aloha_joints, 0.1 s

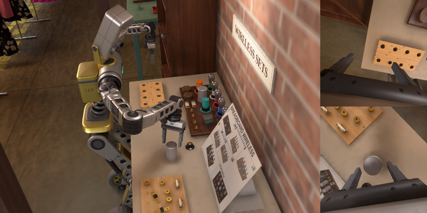R joints 102 72 -113 120 -96 98 -12, 327 -365 90, -17 -30 -94, -87 50 0, 74. L joints 108 93 -91 128 -80 104 -143, 290 370 192, 0 0 -100, 0 -100 0, 110. Torso joints 374. Base. Camera 241 -1636 1216, 3 82 -58, 99 -9 -7
[1.889, 1.623, -1.593, 2.241, -1.396, 1.811, -2.501, 1.00, 1.787, 1.255, -1.967, 2.100, -1.681, 1.716, -0.208, 0.67, 0.374, 0.000, 0.000, 0.000]

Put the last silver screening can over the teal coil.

[1.888, 1.624, -1.593, 2.241, -1.397, 1.810, -2.502, 1.00, 1.731, 1.273, -1.993, 2.095, -1.742, 1.657, -0.215, 0.67, 0.374, 0.000, 0.000, 0.000]
